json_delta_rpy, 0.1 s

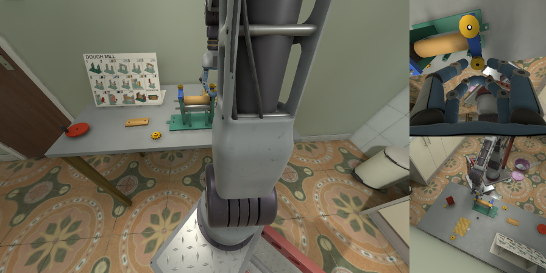R 591 -305 191, -10 14 -98, -83 -56 0, 33, tips 18 -25 146, 18 25 146, -18 4 145, -18 -5 145. Base. Head -51 47. Camera 291 128 480, 43 -53 -73, -78 -62 0

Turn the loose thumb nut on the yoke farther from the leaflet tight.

{"arm": {"position": {"x": -2.2, "y": -2.5, "z": -0.2}, "rotation": {"roll": 0.0, "pitch": 0.0, "yaw": 11.8}, "grip": 0.27}}
